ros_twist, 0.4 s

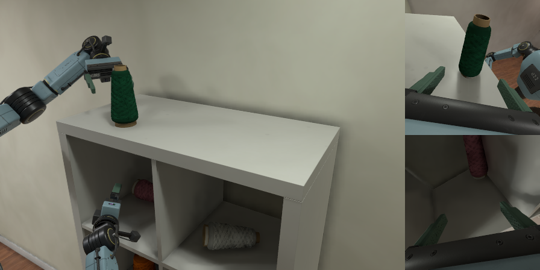R 442 24 120, 60 80 -8, -25 9 -96, 110. L 523 118 471, -19 -87 -46, -97 23 -2, 110. Camera 61 -820 701, 62 69 -37, 74 -67 0

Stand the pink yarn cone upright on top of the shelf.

right_twist: {linear: {x: 0.108, y: 0.104, z: -0.038}, angular: {x: -0.06, y: 0.63, z: -0.36}}
right_gripper: {position: 0.110}
left_twist: {linear: {x: 0.000, y: 0.000, z: 0.000}, angular: {x: 0.00, y: 0.00, z: 0.00}}
left_gripper: {position: 0.110}
